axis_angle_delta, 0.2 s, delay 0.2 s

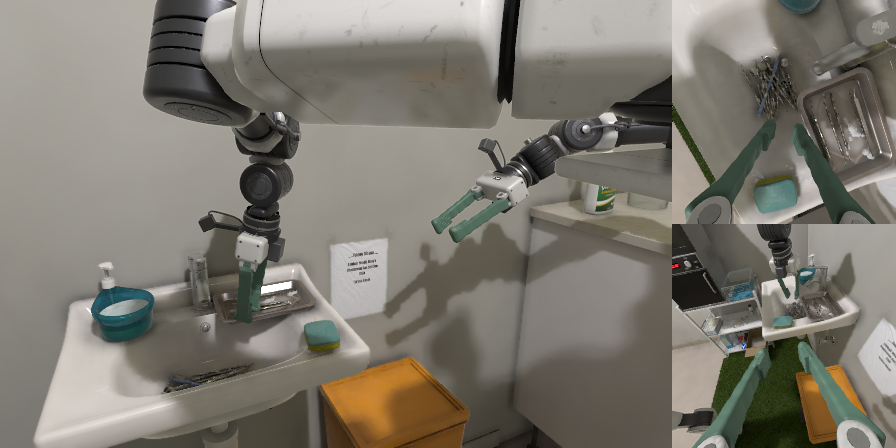R 597 95 987, 0 87 -50, 100 0 0, 45. L 650 492 863, 13 19 -97, 87 -50 2, 26. Camera -89 581 1236, 90 -33 -28, -35 -94 -2

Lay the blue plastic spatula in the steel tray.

right position: 0.0 0.0 0.0; rotation: -0.31 -0.43 -0.85 0.1
left position: -3.7 3.9 -5.6; rotation: 0.26 0.26 -0.93 11.2
